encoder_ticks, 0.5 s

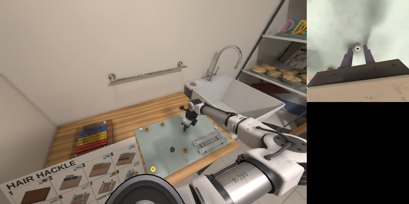R joints 87 100 -111 101 97 -68 -23, 627 -325 796, 0 0 -100, 56 -83 0, 32. Torso joints 619. Base. Camera 253 -15 1418, 74 -14 -66, -18 -98 0
3038,3188,788,3200,3147,1275,1783,32,619,0,0,2048

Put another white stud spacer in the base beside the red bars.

3037,3174,778,3196,3131,1285,1786,0,619,0,0,2048
